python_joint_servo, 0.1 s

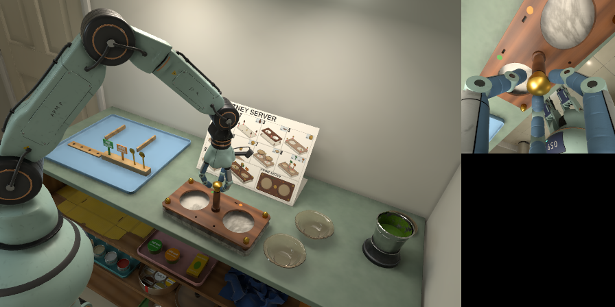R joints 37 30 100 5 46 132, 402 -309 157, 0 0 -100, -99 -13 0, 34, tips 0 -25 146, 21 12 146, -23 13 146. Torso joints 308. Base. Camera -315 -695 831, 74 36 -56, 48 -87 7
arm.servo_j([0.652, 0.529, 1.743, 0.086, 0.798, 2.297])
arm.gripper.move(0.034)
arm.move_thumb(0.000, -0.025, 0.146)
arm.move_index(0.021, 0.012, 0.146)
arm.move_middle(-0.023, 0.013, 0.146)
torso.move(0.308)
base.move(0.000, 0.000, 0.000)

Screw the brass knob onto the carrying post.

arm.servo_j([0.651, 0.529, 1.739, 0.084, 0.804, 1.785])
arm.gripper.move(0.037)
arm.move_thumb(0.000, -0.026, 0.146)
arm.move_index(0.024, 0.013, 0.146)
arm.move_middle(-0.024, 0.013, 0.146)
